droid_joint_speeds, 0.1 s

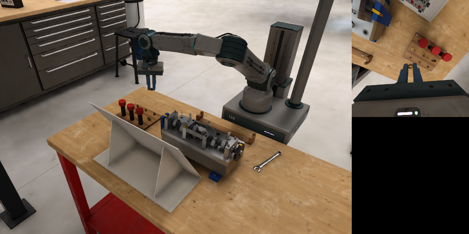R joints -4 54 -84 92 54 83 60, 440 -363 193, 0 -1 -100, 58 -81 1, 12. Torso joints 503. Base. Camera 1190 402 783, -63 -52 -58, -64 77 0

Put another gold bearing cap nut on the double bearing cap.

[-0.35, -0.29, 0.10, 0.25, -0.28, -0.23, -1.20, 1.00, -0.002, 0.000, 0.000, 0.00]
